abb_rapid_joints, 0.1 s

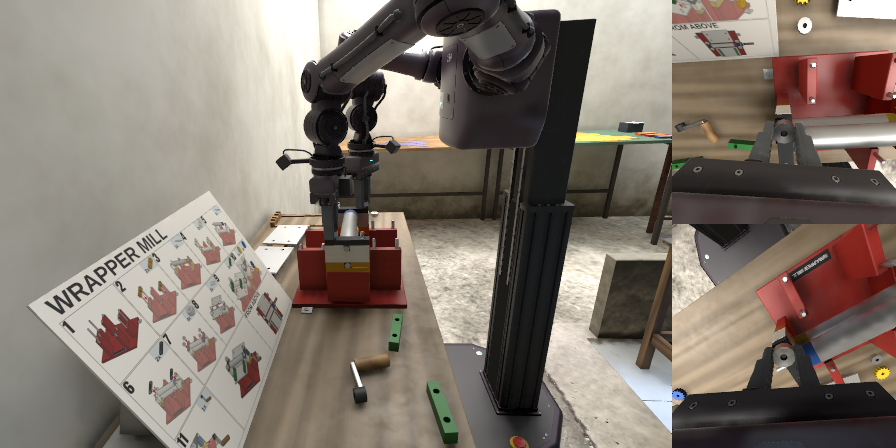R joints 105 2 -108 107 -69 9 40, 346 55 173, 0 0 -100, 43 90 0, 25. L joints 118 58 -129 119 -70 5 -41, 410 265 174, 0 -1 -100, -15 -99 1, 25. Torso joints 745. Base. Camera 338 960 440, 8 -94 -34, -100 -7 -4
T_ROB_R: MoveAbsJ [104.9,1.8,-108.2,107.2,-68.8,9.0,40.4], vmax, fine, tool0;
T_ROB_R: g_MoveTo 25.0;
T_ROB_L: MoveAbsJ [117.7,58.2,-128.8,119.1,-69.8,5.4,-41.5], vmax, fine, tool0;
T_ROB_L: g_MoveTo 25.0;
Set_torso [744.6];
Set_base [0.0,0.0,0.0];

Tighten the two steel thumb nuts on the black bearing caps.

T_ROB_R: MoveAbsJ [104.8,1.9,-107.9,107.5,-69.0,9.0,68.1], vmax, fine, tool0;
T_ROB_R: g_MoveTo 13.0;
T_ROB_L: MoveAbsJ [119.5,57.7,-131.0,119.6,-68.6,5.6,-68.5], vmax, fine, tool0;
T_ROB_L: g_MoveTo 13.0;
Set_base [-0.1,0.0,0.0];
